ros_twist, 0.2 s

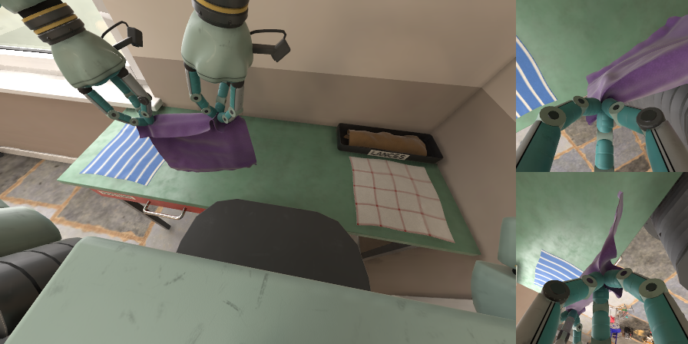R 352 136 1038, 9 24 -97, -100 6 -8, 0, tips 0 -6 147, 9 5 146, -6 2 147. L 351 310 999, 0 -24 -97, 9 -97 24, 0, tips 0 8 147, 9 -4 146, -5 1 144. Base. Head 10 56. Camera 94 15 1244, 55 9 -83, 17 -99 0

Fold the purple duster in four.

right_twist: {linear: {x: 0.003, y: 0.000, z: 0.002}, angular: {x: 0.00, y: 0.00, z: 0.00}}
right_gripper: {position: 0.043}
right_thumb: {thumb_x: 0.000, thumb_y: 0.000, thumb_z: 0.000}
right_index: {index_x: 0.000, index_y: 0.000, index_z: 0.000}
right_middle: {middle_x: 0.000, middle_y: 0.000, middle_z: 0.000}
left_twist: {linear: {x: 0.002, y: 0.000, z: -0.001}, angular: {x: 0.00, y: 0.00, z: 0.00}}
left_gripper: {position: 0.041}
left_thumb: {thumb_x: 0.000, thumb_y: 0.000, thumb_z: 0.000}
left_index: {index_x: 0.000, index_y: 0.000, index_z: 0.000}
left_middle: {middle_x: 0.000, middle_y: 0.000, middle_z: 0.000}
cmd_vel: {linear: {x: 0.000, y: 0.000}, angular: {z: 0.00}}
head: {pan: 0.00, tilt: 0.00}
